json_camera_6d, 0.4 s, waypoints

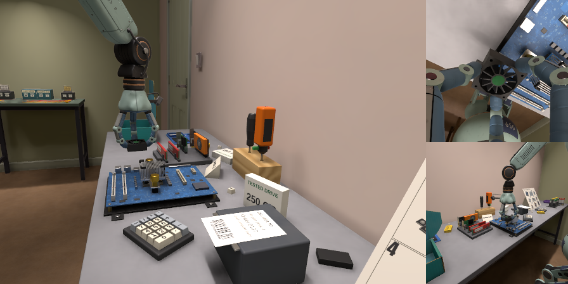R -226 -2 759, -4 97 23, 39 23 -89, 50, tips 0 -30 145, 32 16 146, -31 16 146. Base. Camera 303, 4 -97 -25
{"arm": {"position": [-0.226, -0.002, 0.759], "rotation": [0.919, -0.057, 0.391, 0.393, 0.230, -0.890], "gripper": 0.050, "thumb": [0.000, -0.030, 0.145], "index": [0.032, 0.016, 0.146], "middle": [-0.031, 0.016, 0.146]}, "base": [0.000, 0.000, 0.000]}

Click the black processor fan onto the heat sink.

{"arm": {"position": [-0.170, -0.002, 0.687], "rotation": [0.920, -0.056, 0.388, 0.391, 0.223, -0.893], "gripper": 0.035, "thumb": [0.000, -0.009, 0.136], "index": [-0.002, 0.000, 0.129], "middle": [0.003, 0.001, 0.129]}, "base": [-0.001, 0.000, 0.000]}
